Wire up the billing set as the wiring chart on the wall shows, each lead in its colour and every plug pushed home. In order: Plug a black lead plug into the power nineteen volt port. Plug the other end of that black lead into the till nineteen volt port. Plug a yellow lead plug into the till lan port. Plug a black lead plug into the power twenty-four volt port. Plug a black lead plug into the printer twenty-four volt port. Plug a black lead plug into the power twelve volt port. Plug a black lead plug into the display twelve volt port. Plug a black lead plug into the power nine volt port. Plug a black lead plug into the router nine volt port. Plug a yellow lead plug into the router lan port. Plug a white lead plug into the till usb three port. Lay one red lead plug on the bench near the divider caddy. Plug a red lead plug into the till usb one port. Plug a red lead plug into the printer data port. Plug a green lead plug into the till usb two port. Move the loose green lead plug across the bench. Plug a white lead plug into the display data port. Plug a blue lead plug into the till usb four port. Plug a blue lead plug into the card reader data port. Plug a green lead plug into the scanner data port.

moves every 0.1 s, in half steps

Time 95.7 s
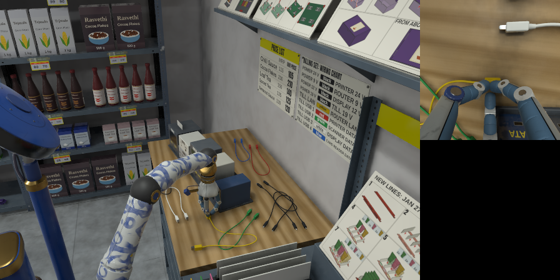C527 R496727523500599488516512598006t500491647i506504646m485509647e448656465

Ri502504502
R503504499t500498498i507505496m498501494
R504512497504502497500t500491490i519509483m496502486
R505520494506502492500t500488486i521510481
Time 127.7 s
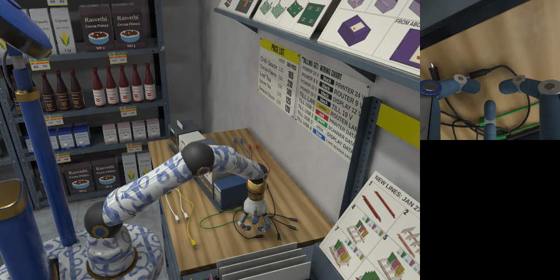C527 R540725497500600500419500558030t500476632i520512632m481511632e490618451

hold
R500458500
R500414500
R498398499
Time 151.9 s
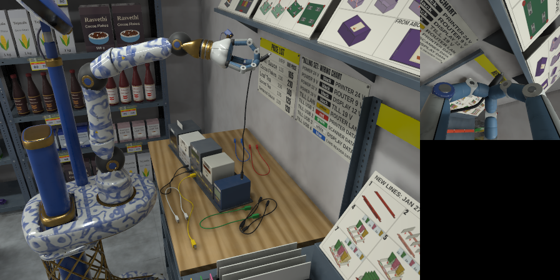C527 R538563501597517481492451413000t500491634i505503632m492506634e401580523

hold
hold
hold
hold
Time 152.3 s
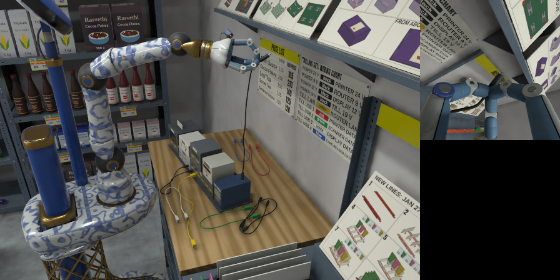C527 R538563501597517481492451413000t500491634i505503632m492506634e401580523

hold
R500498500
hold
hold
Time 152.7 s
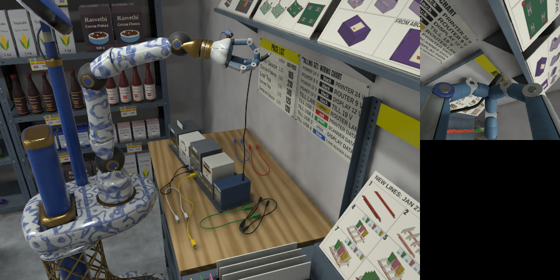C527 R538563501597517481492451413000t500491634i505503632m492506634e402580523

hold
hold
hold
hold
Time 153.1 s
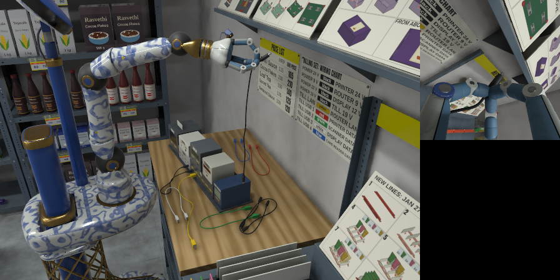C527 R538563501597517481492451413000t500491634i505503632m492506634e402580523

hold
hold
hold
hold
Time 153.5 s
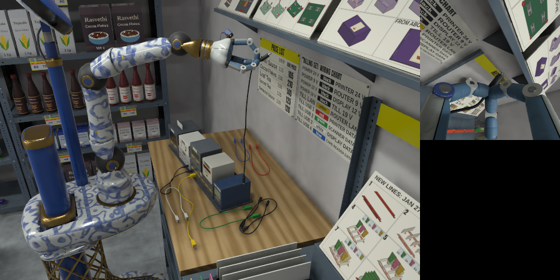C527 R538563501597517481492451413000t500491634i505503632m492506634e402580523

hold
hold
hold
hold
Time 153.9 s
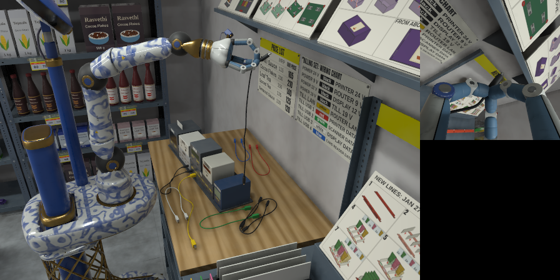C527 R538563501597517481492451413000t500491634i505503632m492506634e402580523

hold
hold
hold
hold
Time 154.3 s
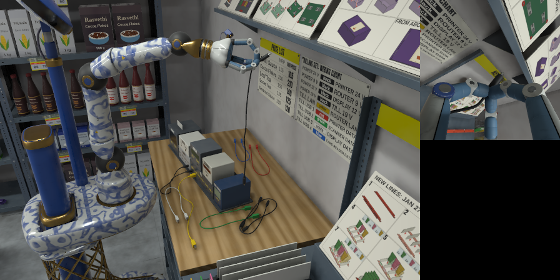C527 R538563501597517481492451413000t500491634i505503632m492506634e402580523

hold
hold
hold
hold
